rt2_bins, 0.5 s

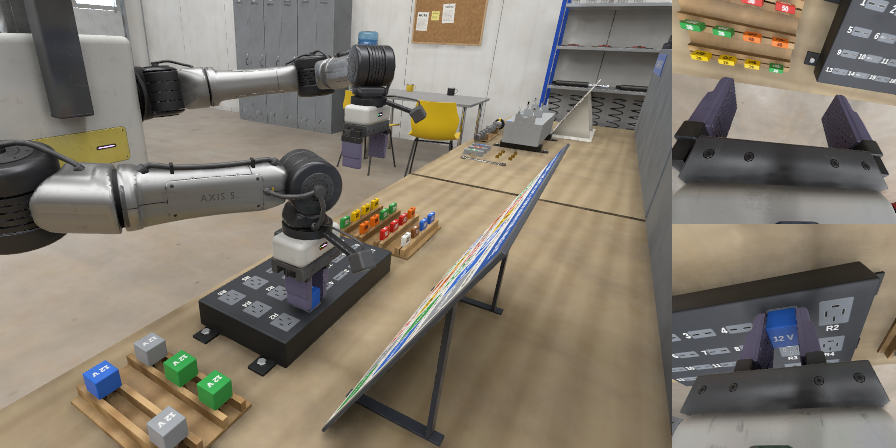R 619 30 65, 0 0 -100, 1 -100 0, 27. L 532 342 194, 0 0 -100, 0 -100 0, 94. Base. Camera 928 -386 409, -49 77 -41, 84 55 3

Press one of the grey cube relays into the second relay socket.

0 128 128 128 128 128 128 147 128 128 128 128 128 128 0 128 128 128
